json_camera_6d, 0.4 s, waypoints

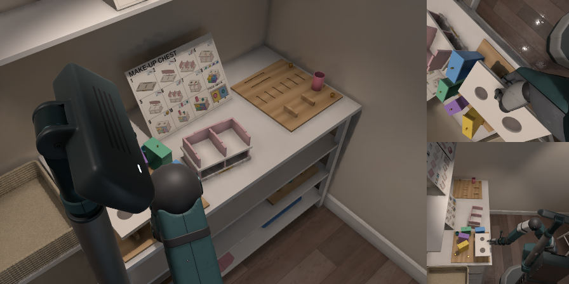R -184 187 1277, -54 -48 69, 30 66 69, 9, tips 21 59 110, 22 87 126, 2 80 128. Base. Camera 1980, 0 -69 -73
{"arm": {"position": [-0.184, 0.187, 1.277], "rotation": [0.784, -0.584, 0.210, 0.305, 0.657, 0.690], "gripper": 0.009, "thumb": [0.021, 0.059, 0.110], "index": [0.022, 0.087, 0.126], "middle": [0.002, 0.080, 0.128]}, "base": [0.000, 0.000, 0.000]}

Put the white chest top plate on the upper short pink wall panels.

{"arm": {"position": [-0.182, 0.144, 1.268], "rotation": [0.802, -0.562, 0.202, 0.293, 0.665, 0.687], "gripper": 0.000, "thumb": [0.021, 0.072, 0.098], "index": [0.023, 0.082, 0.127], "middle": [0.003, 0.060, 0.124]}, "base": [0.000, 0.000, 0.000]}
